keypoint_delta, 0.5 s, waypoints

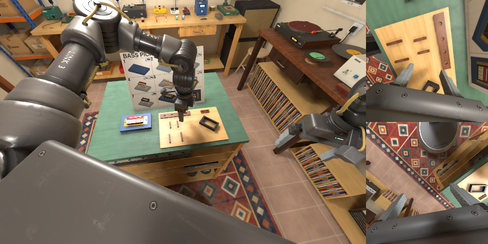R 343 359 161, 0 100 0, -94 0 35, 110. L 4 507 416, 0 100 0, 32 0 95, 65. Base. Head 21 54. Camera 595, 0 81 59, 100 0 0

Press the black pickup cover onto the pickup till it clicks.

R500500500 L629529492520499491482500510 B500500500
